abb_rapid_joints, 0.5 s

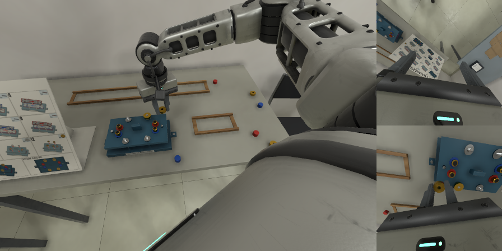R joints 92 42 -107 97 -90 75 -118, 462 -194 936, 0 -1 -100, 14 99 -1, 25. L joints -21 141 39 64 132 -113 10, 411 368 1353, 0 0 -100, 0 100 0, 110. Torso joints 465. Base. Head -36 52. Camera 101 -44 1330, 50 -36 -79, -59 -81 0
T_ROB_R: MoveAbsJ [92.2,42.0,-106.8,96.6,-90.3,74.9,-117.8], vmax, fine, tool0;
T_ROB_R: g_MoveTo 25.3;
T_ROB_L: MoveAbsJ [-21.4,141.4,38.6,63.6,132.2,-113.1,9.9], vmax, fine, tool0;
T_ROB_L: g_MoveTo 110.0;
Set_torso [464.6];
Set_base [0.0,0.0,0.0];
Set_head [-36.1,52.1];

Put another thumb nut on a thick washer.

T_ROB_R: MoveAbsJ [90.6,21.9,-105.1,90.8,-89.8,75.1,-149.6], vmax, fine, tool0;
T_ROB_R: g_MoveTo 15.3;
T_ROB_L: MoveAbsJ [-21.5,141.5,38.6,63.3,132.2,-113.2,9.9], vmax, fine, tool0;
Set_torso [463.5];
Set_base [-0.2,-0.1,0.0];
